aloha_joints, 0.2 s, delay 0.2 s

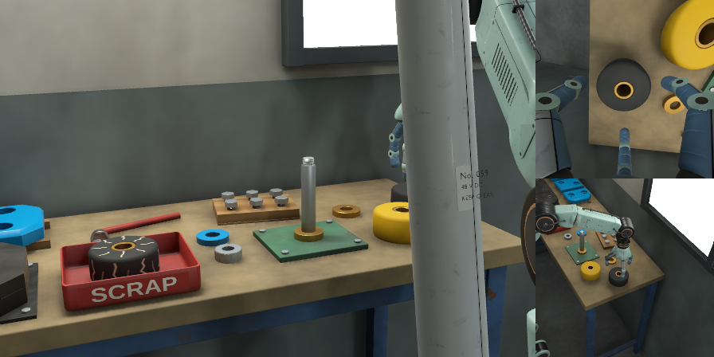R joints 19 33 66 4 72 -90, 553 -182 91, -1 1 -100, 33 94 1, 113, tips 0 -65 147, 55 32 146, -56 32 147. Torso joints 174. Base. Camera -443 477 377, 91 -32 -25, -33 -94 -2
[0.323, 0.568, 1.151, 0.070, 1.256, -1.577, 0.79, 0.000, -0.065, 0.147, 0.055, 0.032, 0.146, -0.056, 0.032, 0.147, 0.174, 0.000, 0.000, 0.000]

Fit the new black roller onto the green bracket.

[0.322, 0.596, 1.216, 0.072, 1.162, -1.583, 0.79, 0.000, -0.064, 0.147, 0.055, 0.032, 0.147, -0.055, 0.032, 0.146, 0.174, 0.000, 0.000, 0.000]
